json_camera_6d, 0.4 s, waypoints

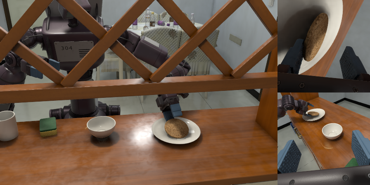R -370 -94 1087, 91 32 -28, -39 37 -84, 94. L 144 101 1087, 28 90 -35, 25 -42 -88, 68. Camera 629, 1 -90 -44
{"right": {"position": [-0.370, -0.094, 1.087], "rotation": [0.166, -0.873, -0.459, -0.389, 0.370, -0.844], "gripper": 0.094}, "left": {"position": [0.144, 0.101, 1.087], "rotation": [0.929, -0.156, 0.335, 0.246, -0.416, -0.875], "gripper": 0.068}}

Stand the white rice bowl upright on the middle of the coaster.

{"right": {"position": [-0.371, -0.094, 1.087], "rotation": [0.166, -0.873, -0.459, -0.389, 0.369, -0.844], "gripper": 0.094}, "left": {"position": [0.137, 0.082, 1.098], "rotation": [0.929, -0.157, 0.335, 0.245, -0.417, -0.875], "gripper": 0.094}}
